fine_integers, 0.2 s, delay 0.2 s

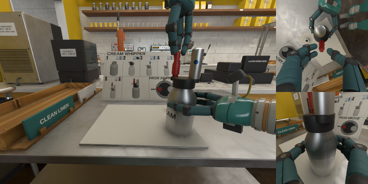R 521 47 103, 46 87 -15, 88 -47 0, 72, tips 0 -47 145, 12 41 146, -12 42 146. L 523 78 249, 0 0 -100, -97 22 0, 24, tips 0 22 145, 12 -20 147, -12 -19 146. Base. Head 25 17. Camera 192 40 224, 87 40 -29, 42 -91 0
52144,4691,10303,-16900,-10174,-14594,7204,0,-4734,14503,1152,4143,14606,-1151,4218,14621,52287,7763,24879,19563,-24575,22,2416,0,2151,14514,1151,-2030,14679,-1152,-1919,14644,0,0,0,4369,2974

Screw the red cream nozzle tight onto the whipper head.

52169,4679,10314,-16896,-10167,-14593,5733,0,-550,13434,1152,872,13873,-1151,1034,13940,52245,7670,30577,19576,-24566,29,2448,0,2168,14582,1151,-2038,14685,-1151,-2044,14680,-19,4,0,4350,2968
